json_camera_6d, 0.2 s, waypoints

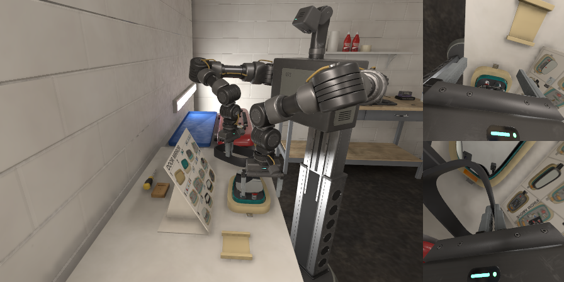R 84 61 1190, 0 94 35, -69 25 -68, 6. L 173 181 875, -1 94 35, -100 -3 5, 110. Base. Camera 625, 0 -94 -35
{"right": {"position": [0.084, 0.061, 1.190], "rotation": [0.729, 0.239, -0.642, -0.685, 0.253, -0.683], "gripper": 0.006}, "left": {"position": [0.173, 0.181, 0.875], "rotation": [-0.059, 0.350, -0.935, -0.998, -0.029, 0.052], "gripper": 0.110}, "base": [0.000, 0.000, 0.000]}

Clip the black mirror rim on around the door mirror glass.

{"right": {"position": [0.091, 0.074, 1.125], "rotation": [0.370, 0.325, -0.871, -0.929, 0.125, -0.348], "gripper": 0.000}, "left": {"position": [0.173, 0.181, 0.876], "rotation": [-0.059, 0.350, -0.935, -0.998, -0.029, 0.052], "gripper": 0.110}, "base": [0.000, 0.000, 0.000]}
